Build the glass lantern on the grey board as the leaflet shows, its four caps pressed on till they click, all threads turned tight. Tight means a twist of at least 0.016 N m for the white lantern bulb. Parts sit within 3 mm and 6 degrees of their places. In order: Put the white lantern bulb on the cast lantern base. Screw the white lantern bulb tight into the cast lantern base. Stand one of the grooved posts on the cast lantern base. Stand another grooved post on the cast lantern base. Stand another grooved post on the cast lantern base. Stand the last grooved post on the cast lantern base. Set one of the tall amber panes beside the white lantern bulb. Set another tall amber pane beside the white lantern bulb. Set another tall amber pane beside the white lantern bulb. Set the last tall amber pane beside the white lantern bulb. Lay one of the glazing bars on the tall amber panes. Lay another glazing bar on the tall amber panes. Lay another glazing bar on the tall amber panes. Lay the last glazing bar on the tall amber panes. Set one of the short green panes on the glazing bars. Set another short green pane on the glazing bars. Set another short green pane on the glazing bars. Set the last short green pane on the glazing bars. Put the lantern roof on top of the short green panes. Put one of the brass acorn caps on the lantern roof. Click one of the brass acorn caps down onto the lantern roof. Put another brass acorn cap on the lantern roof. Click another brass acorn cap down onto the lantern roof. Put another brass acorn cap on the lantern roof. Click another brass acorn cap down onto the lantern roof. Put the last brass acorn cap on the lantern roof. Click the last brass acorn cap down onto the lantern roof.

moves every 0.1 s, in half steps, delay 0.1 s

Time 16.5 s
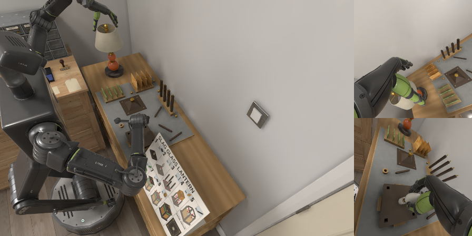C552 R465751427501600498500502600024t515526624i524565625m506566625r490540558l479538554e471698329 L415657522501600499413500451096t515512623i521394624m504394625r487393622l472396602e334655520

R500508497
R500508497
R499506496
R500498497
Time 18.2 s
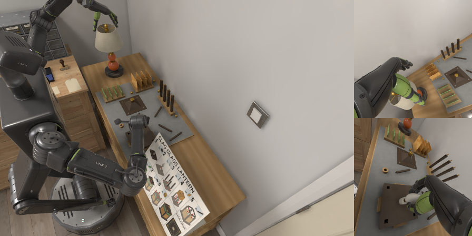C552 R465753428501600498500502600024t513526624i523563625m506565625r490540558l479538554e471699329 L416657522500600499413500451096t515512623i521394624m504394625r487393622l472396602e334655520

R499504490
R501504490
R503504494
R504504496
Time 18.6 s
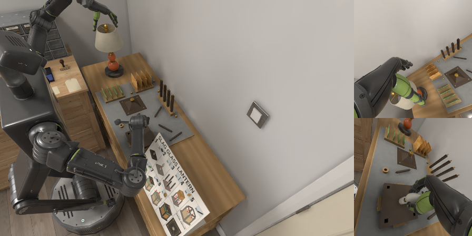C552 R465753428501600499500501600024t514527624i524564625m506566625r490540558l479538554e471698328 L415657522501600499413500451096t515512623i521394624m504394625r487393622l472396602e334655520

R503504500i499495499m500495499
R501504501t501512497
R499502499m500496499
R497504497t500513497
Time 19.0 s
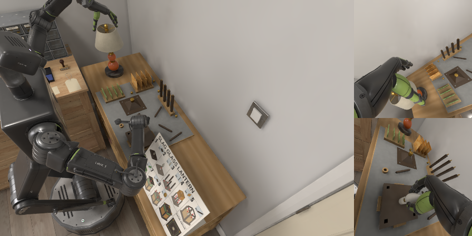C552 R465753428501600498500502600024t515526624i523564625m506566625r490540558l479538554e471699329 L415657522501600499413500451096t515512623i521394624m504394625r487393622l472396602e334655520

R499504496
hold
hold
R499504496499522499500
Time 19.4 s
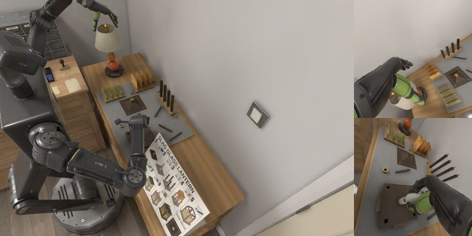C552 R465753428501600498500502600024t514526624i523564625m506566625r490540558l479538554e471699329 L415657522501600499413500451096t515512623i521394624m504394625r487393622l472396602e334655520

R499504496499550499500
R499504496499574499500
R499506496500594497500e487552532
R499504496500604497500
